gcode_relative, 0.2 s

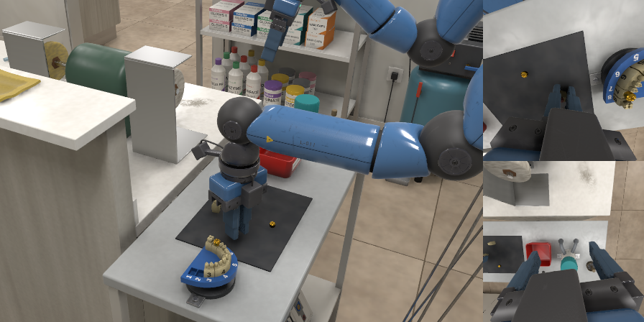R 558 -222 233, 25 0 -97, 0 -100 0, 94. L 532 169 25, 0 0 -100, 57 82 0, 14. Base. Camera 364 870 632, 19 -82 -54, -97 -25 4

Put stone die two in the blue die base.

T2 G91 G1 X0.1 Y1.6 Z9.4 A0.0 B0.0 C-1.5 S7.6
